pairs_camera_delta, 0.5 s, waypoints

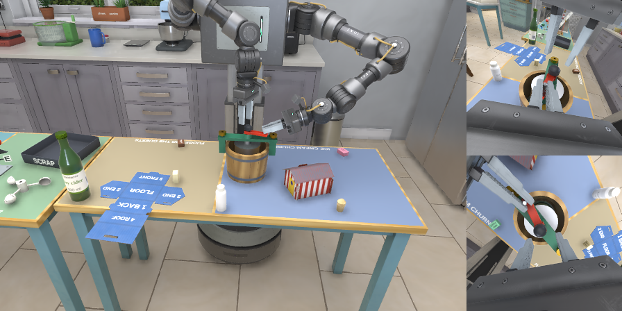R 44 -136 1111, -1 86 51, -50 44 -75, 45. L 119 -96 1112, -94 30 17, -1 -52 85, 8. Base. Camera 702, 1 -85 -52

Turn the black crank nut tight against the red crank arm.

R: position x=+9 y=-1 z=-1 rotation rx=+0.9 ry=-53.6 rz=-32.0 | L: position x=+0 y=+0 z=+0 grip=+1 | base forward=+0 left=+0 turn_left=+0.0
